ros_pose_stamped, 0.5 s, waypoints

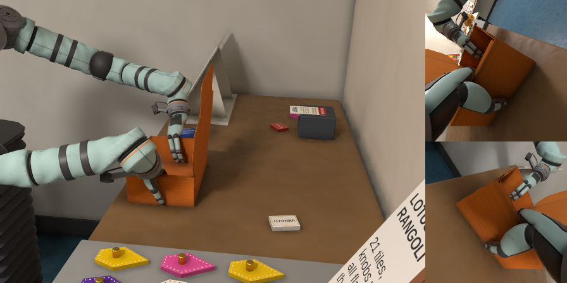R 640 -122 19, 25 7 -97, -2 100 7, 13, tips 14 33 104, 17 58 105, 4 58 104. L 634 116 20, 25 -7 -97, -2 100 -8, 14, tips 14 -35 104, 17 -61 105, 4 -62 105. Base. Camera 877 -1057 556, -12 92 -38, 99 14 2
right_pose: {position: {x: 0.6399, y: -0.1224, z: 0.0185}, orientation: {x: -0.008, y: 0.991, z: 0.036, w: 0.126}}
right_gripper: {position: 0.0129}
right_thumb: {thumb_x: 0.0145, thumb_y: 0.0325, thumb_z: 0.1039}
right_index: {index_x: 0.0173, index_y: 0.0579, index_z: 0.1052}
right_middle: {middle_x: 0.0037, middle_y: 0.0581, middle_z: 0.1045}
left_pose: {position: {x: 0.6336, y: 0.1159, z: 0.0195}, orientation: {x: -0.017, y: 0.991, z: -0.036, w: 0.125}}
left_gripper: {position: 0.0143}
left_thumb: {thumb_x: 0.0138, thumb_y: -0.0348, thumb_z: 0.1041}
left_index: {index_x: 0.0174, index_y: -0.0610, index_z: 0.1045}
left_middle: {middle_x: 0.0036, middle_y: -0.0625, middle_z: 0.1049}
base: {forward: 0.0000, left: 0.0000, turn_left: 0.000}

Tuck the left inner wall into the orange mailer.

right_pose: {position: {x: 0.6490, y: -0.1254, z: 0.0166}, orientation: {x: 0.005, y: 0.990, z: 0.035, w: 0.139}}
right_gripper: {position: 0.0096}
right_thumb: {thumb_x: 0.0136, thumb_y: 0.0358, thumb_z: 0.1028}
right_index: {index_x: 0.0173, index_y: 0.0578, index_z: 0.1053}
right_middle: {middle_x: 0.0037, middle_y: 0.0582, middle_z: 0.1045}
left_pose: {position: {x: 0.6492, y: 0.1126, z: 0.0179}, orientation: {x: -0.005, y: 0.990, z: -0.036, w: 0.136}}
left_gripper: {position: 0.0124}
left_thumb: {thumb_x: 0.0129, thumb_y: -0.0369, thumb_z: 0.1030}
left_index: {index_x: 0.0174, index_y: -0.0620, index_z: 0.1045}
left_middle: {middle_x: 0.0037, middle_y: -0.0619, middle_z: 0.1049}
base: {forward: 0.0002, left: 0.0000, turn_left: 0.000}
